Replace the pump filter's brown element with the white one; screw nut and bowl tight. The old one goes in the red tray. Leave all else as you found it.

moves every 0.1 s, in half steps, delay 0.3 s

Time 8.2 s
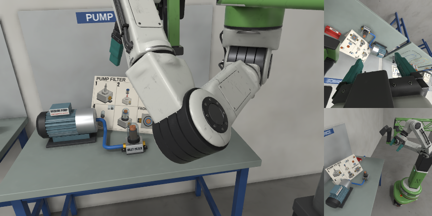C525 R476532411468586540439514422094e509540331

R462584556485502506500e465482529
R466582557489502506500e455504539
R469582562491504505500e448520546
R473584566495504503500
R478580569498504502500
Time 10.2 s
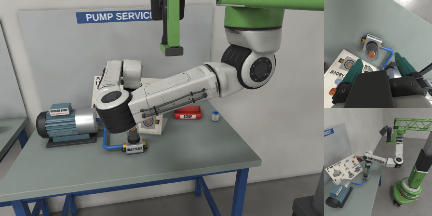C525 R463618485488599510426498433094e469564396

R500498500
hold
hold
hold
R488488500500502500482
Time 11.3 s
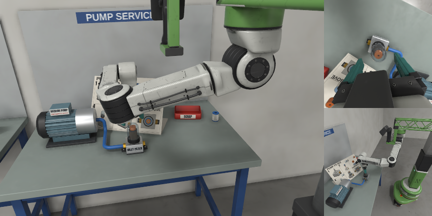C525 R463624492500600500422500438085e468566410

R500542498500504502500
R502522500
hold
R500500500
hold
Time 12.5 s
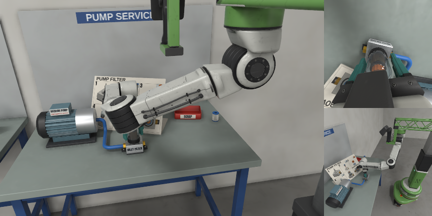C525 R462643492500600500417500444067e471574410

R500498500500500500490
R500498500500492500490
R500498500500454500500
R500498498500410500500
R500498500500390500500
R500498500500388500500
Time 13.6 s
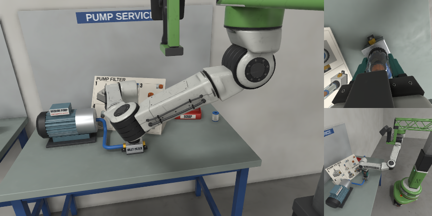C525 R462643492500600500498500400058e474580410

R500498500502388500500
R500498500502390500500
R500498500500390500500
R500498500500390500500e519528507
R500498502500388500500
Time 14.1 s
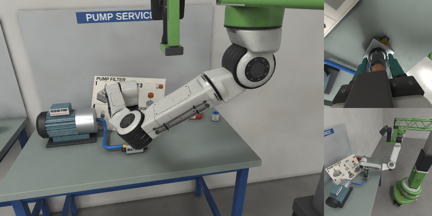C525 R463643492500600500585500448058e479588411

R500498500500388500500
R500498500500390500500e523528510
R498498500500390500500
R498498500500390500500
R498498500500388500500e524526514
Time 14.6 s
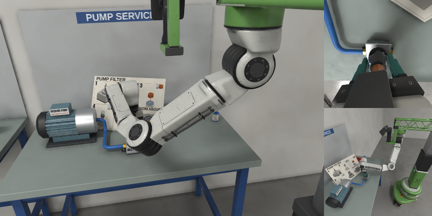C525 R463642492500600500588500547058e485597413

R498498500500388500500
R498498500500390500500
R498498500500390500500e526522517
R498498500500388500500
R498498500500388500500
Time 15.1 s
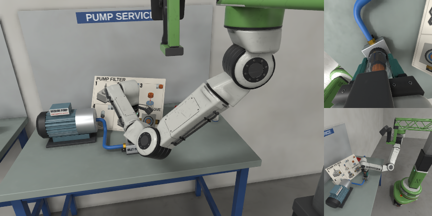C525 R463642492500600500504500600058e492604417

R498498500500390500500e524516516
R498498498500398500500e513508508
R498498498500436500500
R498498498500476500500
hold
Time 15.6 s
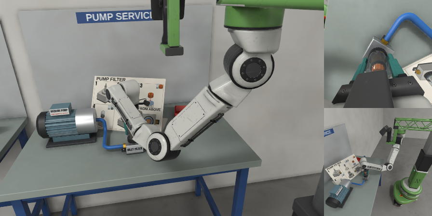C525 R463642492500600500416500554058e499610422

hold
R500500500500500500500
hold
hold
hold
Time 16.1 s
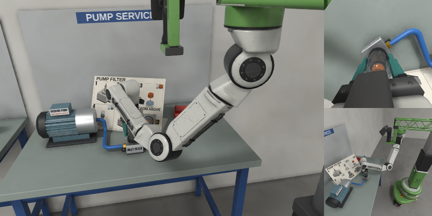C525 R463642492500600500404500527058e500611422

R500500500500500500500
hold
hold
hold
R500500500500502500514
R500500500500502500508
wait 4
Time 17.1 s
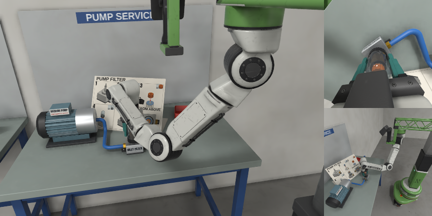C525 R463642492500600500404500527058e500611422

hold
R500498500500530500500
R500498500500572500500
R500498500500598500500e477482482
R500498500500604500500e464472476
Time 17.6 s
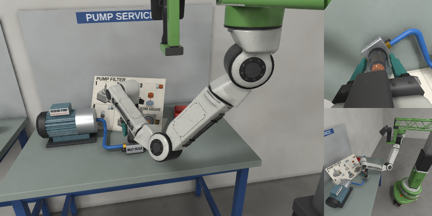C525 R463642492500600500404500529066e500611422

R500498500500604500500e445452464
R500500498500606500500e447450467
R500500498500606500500
R502500500500604498500
R500498500500604498500e474470487
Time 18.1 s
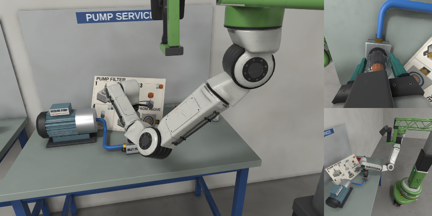C525 R462642492499600500465500594066e491604417

R500498500500606500500
R500498500500606500500
R500500500500604500500e477468492
R500498500500604500500
R500498500500606500500
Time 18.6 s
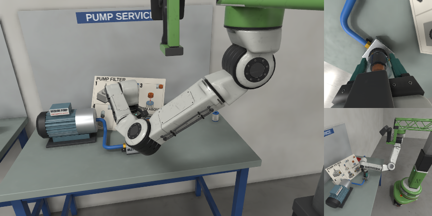C525 R463642492500600500560500580066e483595412

R502500500500606500500
R500500500500604500500e481468495
R500498500500604500500
R500498498500606500500
R500500500500606500500
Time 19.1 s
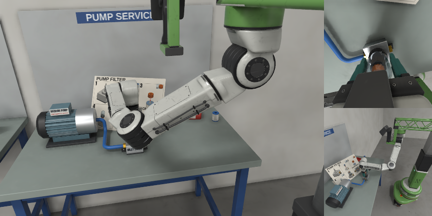C525 R463642492500600500600500494066e478587411

R500500500500604500500
R500498500500604500500e486470498
R500498500500606500500
R500498500500606500500
R502500500500606500500
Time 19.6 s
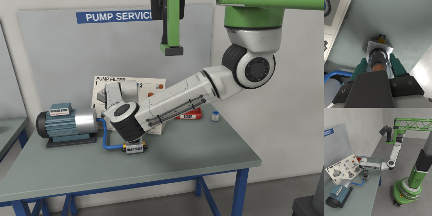C525 R463642492500600500550500414066e474580410

R500500500500604500500e490474500
R500500500500604498500
R500498500500578500500
R500498500502536500500
hold
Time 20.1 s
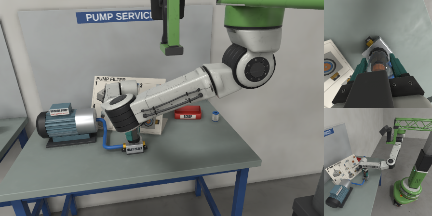C525 R462642492500600500455500410066e471573411

hold
R502500500500500500460
R500500500500500500460
R500500500500500500460
hold
R500498498500500500460
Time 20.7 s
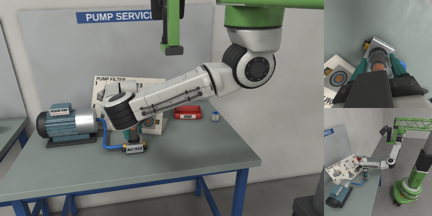C525 R463642492500600500434500425066e470571410

R502498500500500500490
R502498500500498500490
R502498500500470500490
R502500500500426500500
R502498498500398500500e506516499
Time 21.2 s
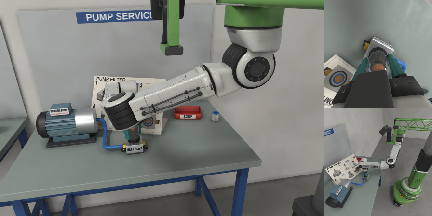C525 R462642492500600500434500425058e470571410

R502498500500390500500
R502498500500388498500
R502498500500388498500
R502498500500388498500e510524500
R502498500500388498500
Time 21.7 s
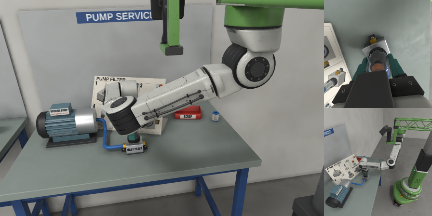C525 R462642492500600500505500400058e471575410

R502498500500388498500
R502498502500388498500
R502498502502388498500e516528503
R502498502502388498500
R502498502502386500500
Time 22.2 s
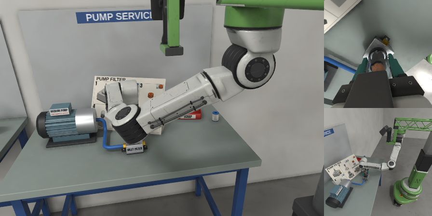C525 R462642492500600500588500453058e475582410

R502498502502386500500
R500498502502388500500e519530505
R500498502502388500500
R500498502502388500500
R500498502502388500500e525530508
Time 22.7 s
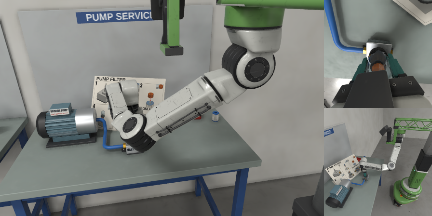C525 R463642492500600499585500553058e480590411

R500498502502388500500
R500498502502388500500
R498498502502388500500e526528513
R498498502502388500500
R498498500502388502500
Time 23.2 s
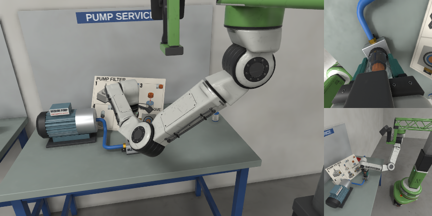C525 R463642492500600500497500600058e486598414

R498498500500388502500e526526515
R498498500500388502500
R498498500500390500500e526522517
R500498500500418500500
R500500498500462500500
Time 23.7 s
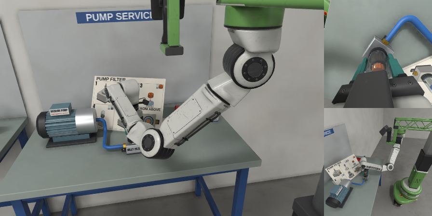C525 R463642492500600500412500548058e493606418

hold
hold
R500500498500500500514
R500500498500500500508
hold
hold
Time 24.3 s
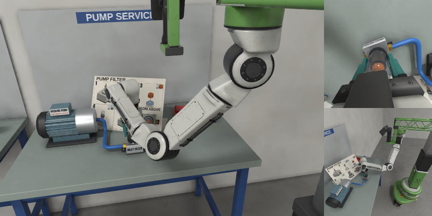C525 R463641492500600500400500502058e498609421

R502500500500512500500
R502498502500552502500e480484486
R500498502500592502500e449456467
R498498500500608500500e430434458
R499500496500610498500e443440466
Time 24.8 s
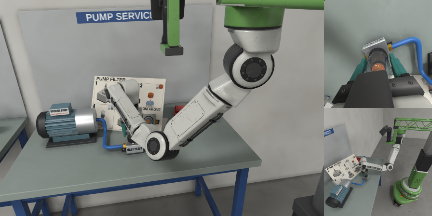C525 R463642492500600500400500510066e498609421

R500500498500610498500
R502500500500610500500
R502500500500610500500e475468490
R500498500500612500500
R500498500500612500500
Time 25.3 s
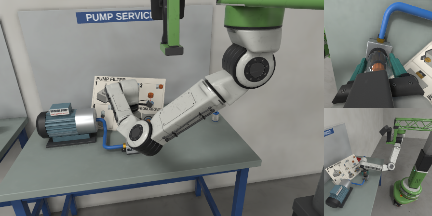C525 R463642492500600500455500589066e485597413

R500498500500610500500e479466494
R500500500500610500500
R500500498500610500500
R502500498500610500500e482470497
R498498500500610500500
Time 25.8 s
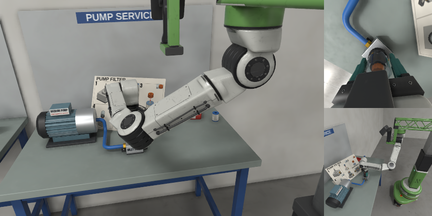C525 R463641492499600500554500584066e478588411

R498498500500610500500
R500498500500610500500
R502498500500612500500
R502500500500612500500
R500500500500610500500
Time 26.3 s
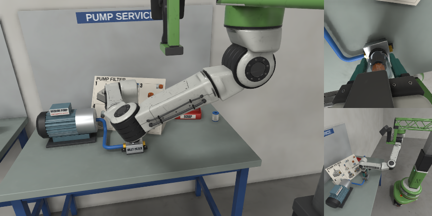C525 R463641492500600500600500496066e474580410

R500500500500610500500
R500498500500610502500
R500498500500610500500e490474500
R500498500500612500500
R500500500500612500500
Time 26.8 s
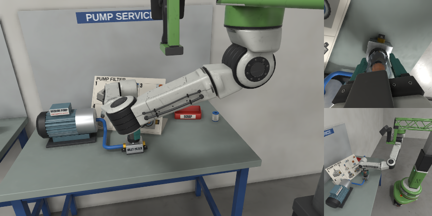C525 R463642492500600500547500412066e471574410

R502500500500610500500e492478501
R500498500502600500500
R500498498500560500500
hold
R500500500500502500500
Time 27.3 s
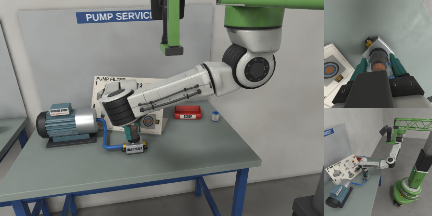C525 R463641492500600500448500415066e469568411

hold
R500500500500500500460
R500500500500500500460
R500500500500500500460
hold
R500498500500500500460
R502498500500500500490
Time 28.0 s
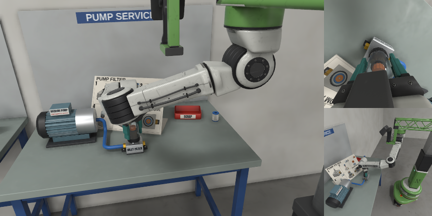C525 R463642492500600500434500425065e469567411

R502498500500488500490
R500498500500448500490
R500498500500410500500e505512497
R500498500500392500500
R502498500500390500500
